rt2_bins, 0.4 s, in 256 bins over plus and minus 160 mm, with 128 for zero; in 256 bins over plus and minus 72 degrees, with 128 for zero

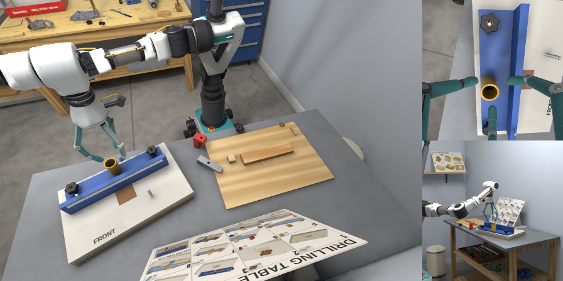R 528 -539 139, 8 -6 -99, 94 -31 10, 55, tips 0 -34 199, 30 17 199, -30 17 199. Base. Camera 963 -365 654, -57 20 -79, 36 93 -2

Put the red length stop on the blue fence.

0 123 208 134 123 112 128 174 128 128 128 128 128 128 128 128 128 128 128 128
